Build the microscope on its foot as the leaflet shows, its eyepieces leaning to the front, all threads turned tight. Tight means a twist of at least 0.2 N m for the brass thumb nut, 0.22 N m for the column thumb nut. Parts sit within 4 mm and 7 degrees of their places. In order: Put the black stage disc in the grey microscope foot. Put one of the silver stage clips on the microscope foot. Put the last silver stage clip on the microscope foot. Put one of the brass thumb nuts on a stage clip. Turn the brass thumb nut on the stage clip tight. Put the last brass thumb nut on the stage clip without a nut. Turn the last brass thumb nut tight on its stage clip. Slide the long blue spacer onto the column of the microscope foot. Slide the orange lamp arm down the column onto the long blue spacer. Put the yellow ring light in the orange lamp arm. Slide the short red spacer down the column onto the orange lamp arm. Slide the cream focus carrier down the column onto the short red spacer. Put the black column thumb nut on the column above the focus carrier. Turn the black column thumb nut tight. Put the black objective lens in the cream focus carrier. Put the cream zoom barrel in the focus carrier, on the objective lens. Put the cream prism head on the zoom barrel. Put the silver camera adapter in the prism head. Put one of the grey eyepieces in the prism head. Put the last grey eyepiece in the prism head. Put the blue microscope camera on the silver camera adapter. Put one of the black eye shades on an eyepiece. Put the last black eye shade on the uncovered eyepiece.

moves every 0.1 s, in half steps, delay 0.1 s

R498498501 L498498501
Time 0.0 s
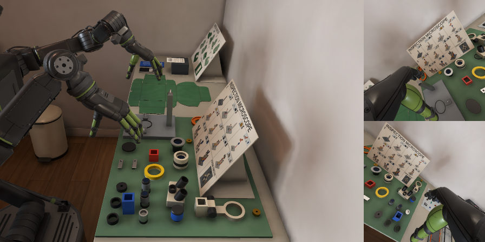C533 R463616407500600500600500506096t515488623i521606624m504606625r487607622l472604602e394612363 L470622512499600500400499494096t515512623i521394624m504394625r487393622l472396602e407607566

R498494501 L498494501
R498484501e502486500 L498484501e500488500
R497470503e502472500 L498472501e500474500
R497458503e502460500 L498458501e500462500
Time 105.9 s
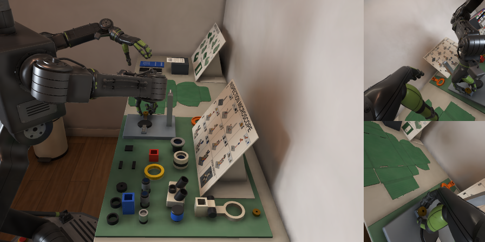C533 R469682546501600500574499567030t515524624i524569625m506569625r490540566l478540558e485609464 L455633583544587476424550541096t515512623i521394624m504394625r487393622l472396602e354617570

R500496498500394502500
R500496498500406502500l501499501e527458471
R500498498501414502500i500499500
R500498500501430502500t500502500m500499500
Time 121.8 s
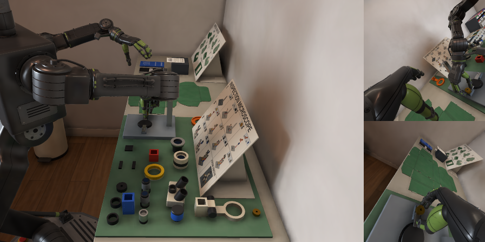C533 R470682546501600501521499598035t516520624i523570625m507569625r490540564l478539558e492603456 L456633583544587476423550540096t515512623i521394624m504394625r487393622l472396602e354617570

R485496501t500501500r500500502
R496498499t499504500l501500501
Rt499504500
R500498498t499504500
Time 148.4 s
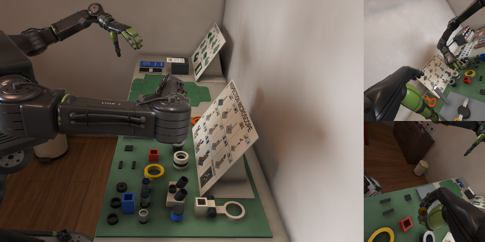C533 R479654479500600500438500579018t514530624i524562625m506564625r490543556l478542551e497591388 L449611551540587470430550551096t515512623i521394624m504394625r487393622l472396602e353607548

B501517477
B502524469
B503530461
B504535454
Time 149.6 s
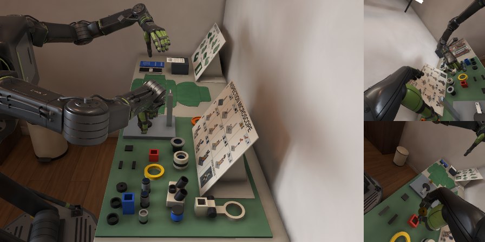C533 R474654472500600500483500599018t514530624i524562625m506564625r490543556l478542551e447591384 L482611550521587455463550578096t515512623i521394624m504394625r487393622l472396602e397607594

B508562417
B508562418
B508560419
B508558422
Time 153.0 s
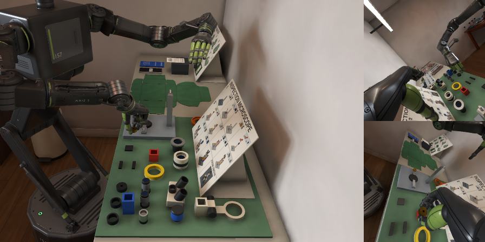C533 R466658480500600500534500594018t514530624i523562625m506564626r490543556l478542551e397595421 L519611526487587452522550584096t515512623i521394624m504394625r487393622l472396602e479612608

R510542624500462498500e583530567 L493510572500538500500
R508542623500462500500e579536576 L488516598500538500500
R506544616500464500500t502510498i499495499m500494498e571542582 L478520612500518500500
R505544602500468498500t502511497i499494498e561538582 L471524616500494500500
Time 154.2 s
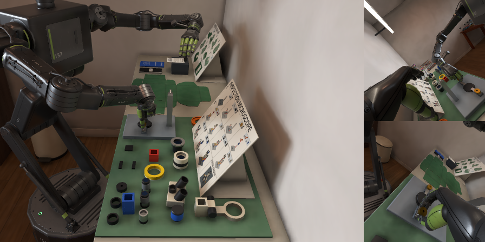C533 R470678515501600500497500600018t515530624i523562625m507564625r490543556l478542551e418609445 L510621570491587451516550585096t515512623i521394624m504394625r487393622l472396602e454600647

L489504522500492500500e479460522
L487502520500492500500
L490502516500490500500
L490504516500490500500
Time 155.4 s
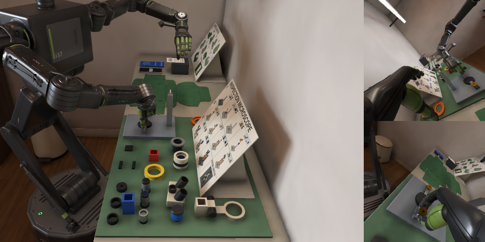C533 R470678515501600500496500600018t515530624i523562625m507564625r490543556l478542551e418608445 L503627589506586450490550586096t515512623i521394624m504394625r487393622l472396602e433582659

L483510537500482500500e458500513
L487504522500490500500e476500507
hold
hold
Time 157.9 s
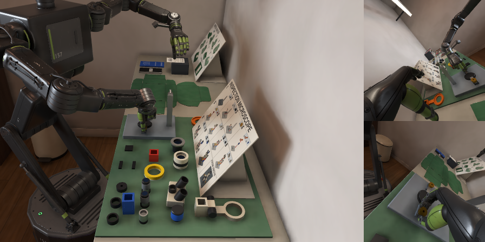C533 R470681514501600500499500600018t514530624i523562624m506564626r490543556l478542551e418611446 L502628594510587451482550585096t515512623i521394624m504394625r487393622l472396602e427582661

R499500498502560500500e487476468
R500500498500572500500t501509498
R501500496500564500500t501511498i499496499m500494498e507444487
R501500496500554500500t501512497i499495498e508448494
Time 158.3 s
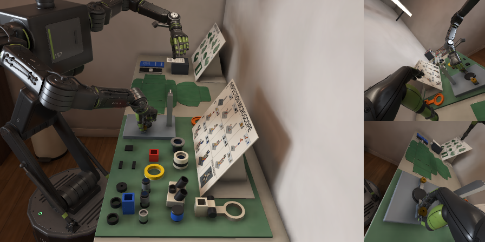C533 R470681514500600500545499589018t515530624i523563625m506564626r490543556l478542551e417603440 L501628594510587451482550585096t515512623i521394624m504394625r487393622l472396602e427582661

R499502498500550500500i499494498e499480494
R499502498500548500500
R499500498500548500500
R499502498500560500500
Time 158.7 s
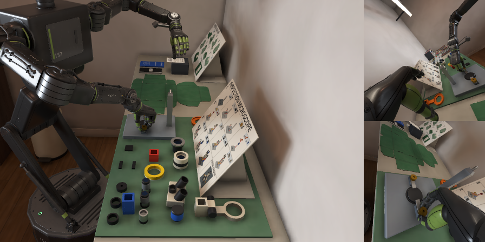C533 R470681515500600501570499572018t514530624i523562624m506564626r490543556l478542551e415602438 L502628594510587451482550585096t515512623i521394624m504394625r487393622l472396602e427582661

R499502498500576500500
R501500496500590500500
R501500496498604500500
R501500496498614501500e515570569
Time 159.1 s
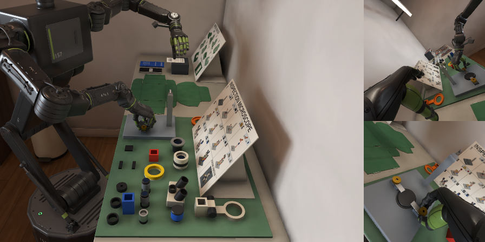C533 R470682515500600502600500506018t514530624i523562624m506564626r490543556l478542551e411619442 L501628594510587451482550585096t515512623i521394624m504394625r487393622l472396602e427582661

R499500496500618502500
R499500498498620500500e526554600
R499500498498620501500
R497500497498610501500
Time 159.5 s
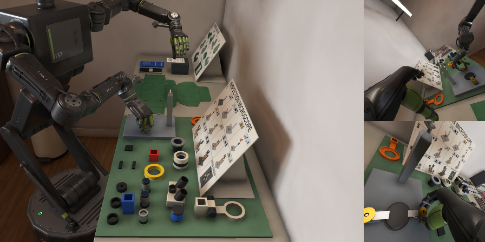C533 R471682515501600501576500435018t514530624i523561624m506563626r490543556l478542551e416631462 L502628594510587451482550585096t515512623i521394624m504394625r487393622l472396602e427582661

R494500499500570502500
hold
hold
hold
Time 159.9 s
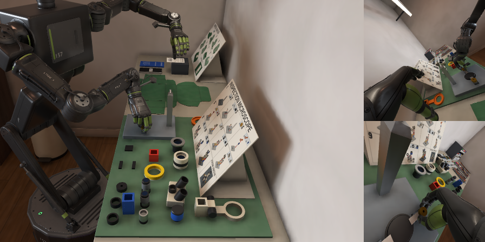C533 R471682515501600501552501415018t515530624i523562624m506564626r490543556l478542551e417634470 L502628594510587451482550585096t515512623i521394624m504394625r487393622l472396602e427582661

Rt500509498i500496499m500495498
Rt500503499i500499499m500498499
Rt500499500i500501500m500501500
Rt500497500i499503500m500503500
Rt500495500i499505500m500505500
R498498500500500500500i500504500
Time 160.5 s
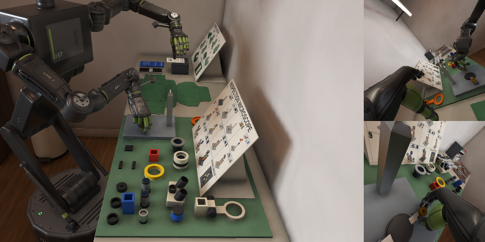C533 R470682515500600501552501415024t515527624i523565624m507567626r490543556l478542551e417634470 L502628594510587451482550585096t515512623i521394624m504394625r487393622l472396602e427582661

R498498500
Rm500502500r500499504l501498502
R499498498500492500500i500501501m500501500r500499503l500499503e504492493
R499498498500450498500r500498507l501498506e499480452
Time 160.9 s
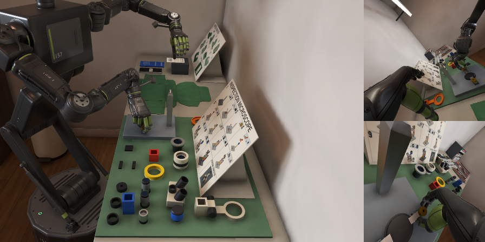C533 R470682515500600501554501416030t515524624i523568625m507570626r490542558l478541553e417634469 L502628594510587451482550585096t515512623i521394624m504394625r487393622l472396602e427582661

R499498496500408498500i500501501r500499504l500499503
R495498495500386500500l501498504e483456397
R497498497500382500500m500499500r500500502l501499503
R498498500502382499500r500500502e480438409
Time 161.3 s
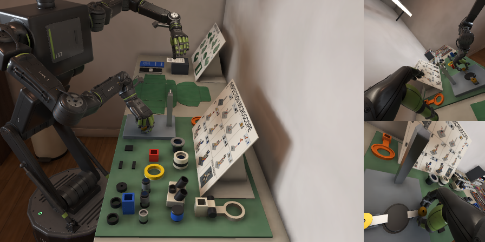C533 R470682514500600500594500466030t515524624i523569626m507570626r490541562l478539557e413626450 L502628594510587451482550585096t515512623i521394624m504394625r487393622l472396602e427582661

R498498501502382499500r500500502
R498496501502392499500r500500502l500500501
R496496499502402500500e511424472
R498496500502416500500
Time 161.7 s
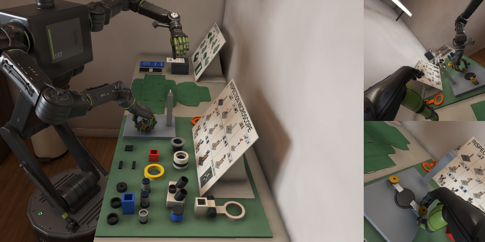C533 R470682514499600500585500553030t515524624i523570626m507569626r490541565l478539559e412611438 L502628594510587451482550585096t515512623i521394624m504394625r487393622l472396602e427582661

R500496500502434499500e529424507
R498496500502448499500
R498496500500454500500
R496496499500456500500e499518504
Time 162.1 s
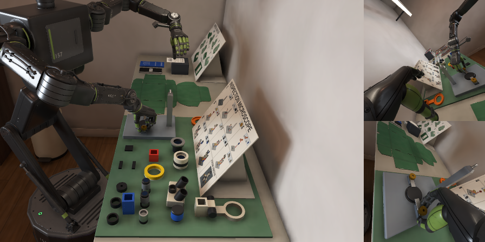C533 R471682514500600500559499581031t515524624i523572626m507569626r490541565l478539559e418598440 L502628594510587451482550585096t515512623i521394624m504394625r487393622l472396602e427582661

R494498501502452500500i501497499e484564498
R490500500502440500500i501496499e483590510
R487500501501428502500e491590531
R483500504501428502500i502493498e502576546
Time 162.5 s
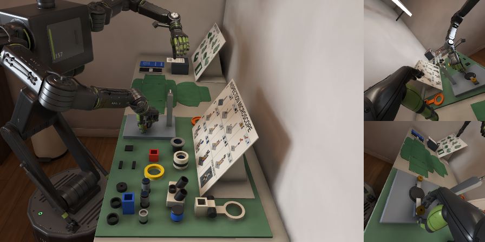C533 R472681514501600501518499598032t515524624i522573626m507569626r490541565l478539559e415613442 L502628594510587451482550585096t515512623i521394624m504394625r487393622l472396602e427582661

R483500504501452502500i502495499e502544533
R494498499500482500500i501500500
Ri500502501
hold
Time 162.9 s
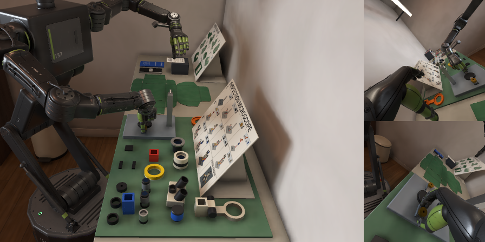C533 R470682515501600501497499600030t515524624i524568625m507569626r490541565l478539559e415618446 L501628594510587451482550585096t515512623i521394624m504394625r487393622l472396602e427582661

hold
hold
R499498498500504500500t500510500i500490500m500494500
R499496498500506500500
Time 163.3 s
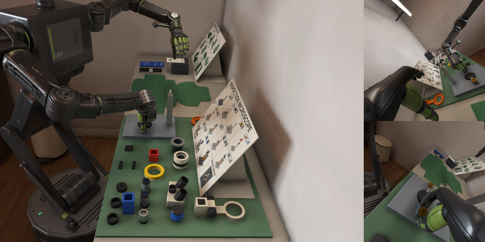C533 R470682514500600501498499600028t515526624i524568626m507568626r490541565l478539559e415618446 L502628594510587451482550585096t515512623i521394624m504394625r487393622l472396602e427582661

Rt500505500i500494500m500494500
R499498498498506500500m500496499
R499498498498532500500t501509497i499494498m499495498
R499498498498560500500t502518494i498490496m499492496r500500497l501501498
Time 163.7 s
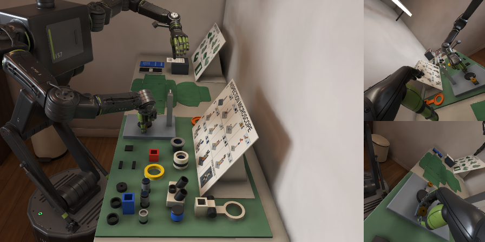C533 R471682514500600500504500600020t514529625i524564626m507564626r490541565l478539559e414618444 L502628594510587451482550585096t515512623i521394624m504394625r487393622l472396602e427582661

R497500497498572500500t503523492i498487496m499490495
R499498498500574500500r500500497l501501497e480494473
R499498498500572500500t503521493m500490496r500500497l501500497
R499498498500570500500i497487496
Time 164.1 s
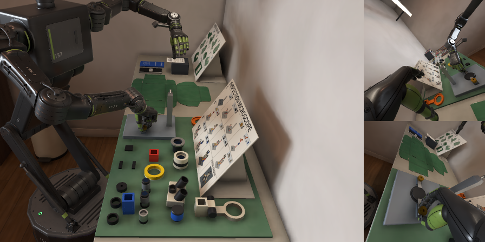C533 R470682514500600500558500581017t514531624i525563626m506564625r490541562l479540556e409617438 L502628594510587451482550585096t515512623i521394624m504394625r487393622l472396602e427582661

R499498498500574500500r500500497l500500498
R499498498500584500500r500501497l500500498
R499498498499592498500
R499498498499602498500r500501497l500501498
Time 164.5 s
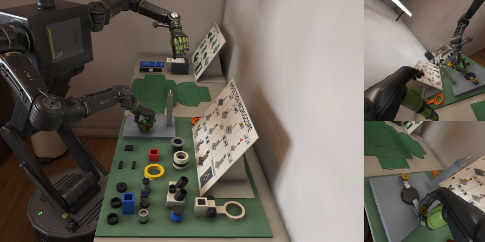C533 R470682514499600501590500543017t514531624i524563626m506564625r490541559l479540554e405627441 L502628594510587451482550585096t515512623i521394624m504394625r487393622l472396602e427582661

R500498498498612500500
R500498498498618500500
R499496496498620500500r500501499l500501499e524544608
R499498496498618501500e535518607
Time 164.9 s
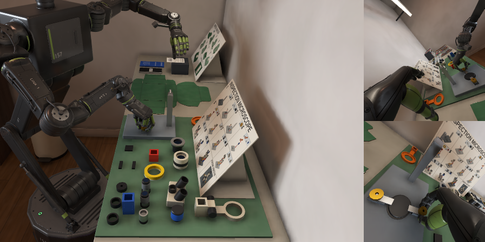C533 R470682515500600501588500452017t515530624i524562626m506563625r490542557l478541552e407640460 L502628594510587451482550585096t515512623i521394624m504394625r487393622l472396602e427582661

R497498497498612501500t502517494i498490496m499493497e551484590
R497496497498574500500t501507498i499497499m500497499e543474555
R497496495498528500500t500499500i500501500m500501500r500499500l500499501
Rt500497500i500503500m500503500
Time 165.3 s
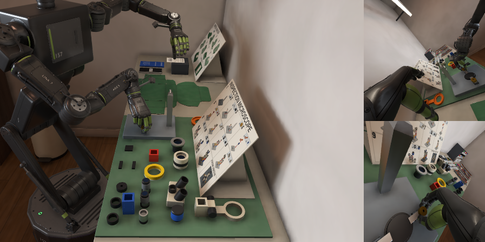C533 R470682515501600501550500414020t514529624i524563626m506563625r490542556l478541552e415638472 L502628594510587451482550585096t515512623i521394624m504394625r487393622l472396602e427582661

Rt500496500i500505500m500505500
R496498499500500500500t500496500i500508500m500506500r500499502l501499502
Rt500496500i500505500r500499506l501498503
Rt500499500m500502500l501499505
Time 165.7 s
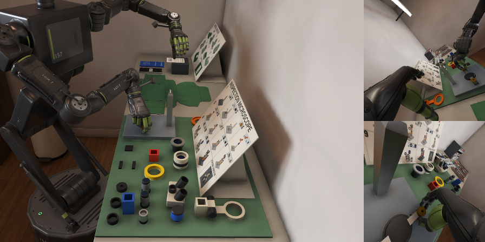C533 R470682514501600501550500413030t515524625i524569626m506569625r490541558l478540553e414638472 L501628594510587451482550585096t515512623i521394624m504394625r487393622l472396602e427582661

R500498500500494500500
R500498498500456500500r500500502e510470455
R500498498500412500500r500500502l500500502
R497498495502388500500
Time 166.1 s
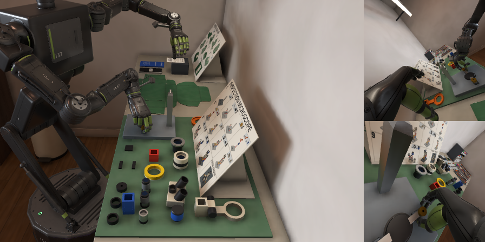C533 R471682514500600500575500434031t515524625i524570626m506570625r490540563l479539558e415633463 L502628594510587451482550585096t515512623i521394624m504394625r487393622l472396602e427582661

R497498497502382500500r500500502l500500502
R496498499502380500500r500500502e477448406
R498498501502382499500
R498496501502390499500e492432439
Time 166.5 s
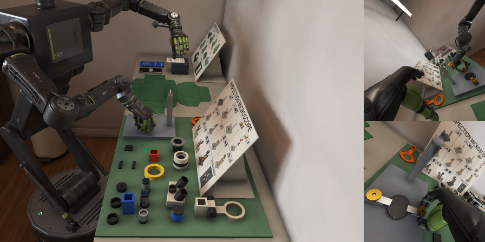C533 R470682514499600500600501504031t515524625i524570626m506570625r490540565l478539560e410623443 L501628594510587451482550585096t515512623i521394624m504394625r487393622l472396602e427582661

R496498499502400500500
R498496500502412500500
R500496500502428499500e527430498
R498496500502440499500
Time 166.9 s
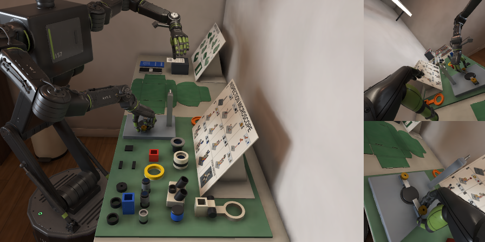C533 R470682514499600500574501567031t515524625i524570626m506570625r490540566l478539560e413607438 L502628594510587451482550585096t515512623i521394624m504394625r487393622l472396602e427582661

R498496500502446500500i500499500
R496496499502446500500t500501500
R493498503502440500500t501507499i500495499m500498500l500500499e493548511
R489500504502434500500t501514497i500491498m500494498r500500497l501500497e491580522
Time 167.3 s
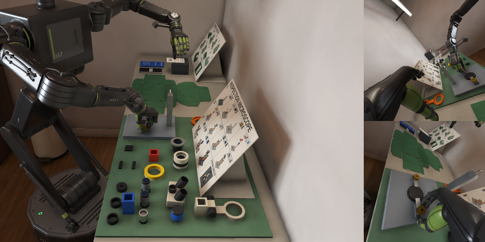C533 R471682514500600500537500593030t515525624i524570626m506569625r490540566l478539560e415607440 L502628594510587451482550585096t515512623i521394624m504394625r487393622l472396602e427582661

R494498501502430500500t502520494i499489497m500490497e497580538
R498496500502444500500t501514496m500493498e505554540
R500496502500472500500t501516495i499492498m500493498r500500497l501501497
R498496501498508500500
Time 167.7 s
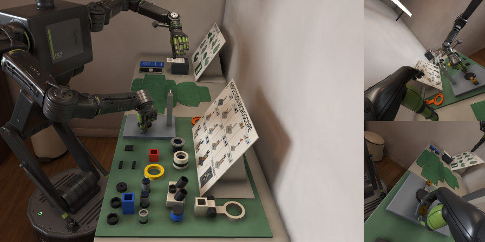C533 R471682514500600501501499600019t516532623i523565624m506565624r490540563l479539557e415618446 L502628594510587451482550585096t515512623i521394624m504394625r487393622l472396602e427582661

R496498499498546500500t501518494i499492498m500493498r500500497
R496498499498570500500i499492498r500500497l500500498
R497498497498576500500m499492497l500500498
R499498498500572500500t502518494r499501497l500500498e479502477
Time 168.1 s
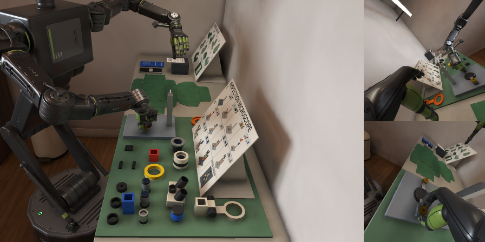C533 R470682514500600500542500591018t515532623i524565625m507565624r491540559l479540553e411616439 L501628594510587451482550585096t515512623i521394624m504394625r487393622l472396602e427582661

R498500500500570500500
R498500500500572500500i499491498l500501499
R498498500498578500500
R500498498499588498500r500501499l500501499
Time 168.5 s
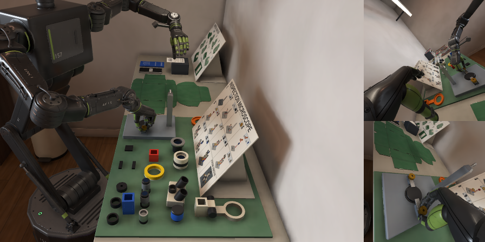C533 R470682514499600500577500563018t515532623i524565625m506564624r490541557l479541552e406622438 L502628594510587451482550585096t515512623i521394624m504394625r487393622l472396602e427582661

R500498498500598498500
R500498498500608500500
R500498498498616500500r500501499
R500498498498618500500e521550603
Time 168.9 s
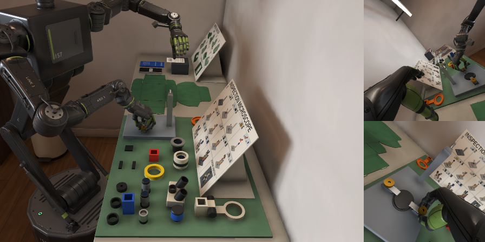C533 R470682515500600501599500484018t515532624i524564625m506564624r490542556l478541551e405637451 L501628594510587451482550585096t515512623i521394624m504394625r487393622l472396602e427582661

R501498496498618500500
R499498496498618501500e546500603
R499498496498596501500t501511497i499496499m500496499e553472574
R499498496496550501500t500501500i500499500m500499500
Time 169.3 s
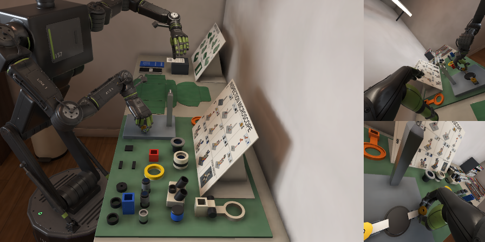C533 R470682515500600501556501417018t515531624i524564625m506563624r490542556l478541551e413639471 L502628595510587451482550585096t515512623i521394624m504394625r487393622l472396602e427582661

Rt500498500i500502500m500502500
R497498495500502500500t500497500i500505500m500504500
hold
Ri500502500m500502500
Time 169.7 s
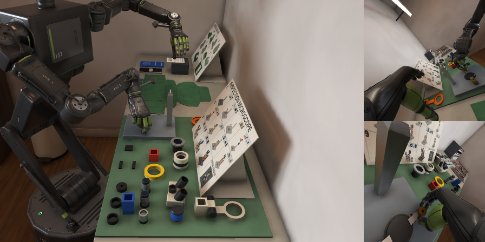C533 R470682514501600500550500413026t515526624i524568625m506567624r490542556l478541551e414638472 L501628594510587451482550585096t515512623i521394624m504394625r487393622l472396602e427582661

hold
Rt500501499
R500498500500478500500e510478474
R500498498500432500500e510460429
